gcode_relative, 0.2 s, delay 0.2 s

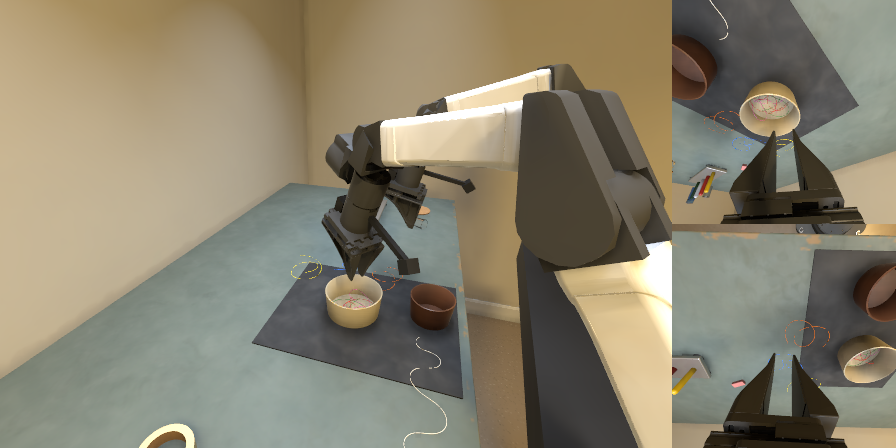R 429 -219 940, 21 2 -98, -8 100 1, 23. L 468 42 936, 32 -18 -93, 49 87 -1, 22. Camera 292 489 1260, 40 -81 -42, -90 -44 1

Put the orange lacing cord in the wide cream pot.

T1 G91 G1 X20.1 Y3.6 Z-33.9 A-0.5 B2.3 C1.8 S22.6
T2 G91 G1 X-18.0 Y42.0 Z9.0 A-0.1 B0.0 C4.5 S22.1
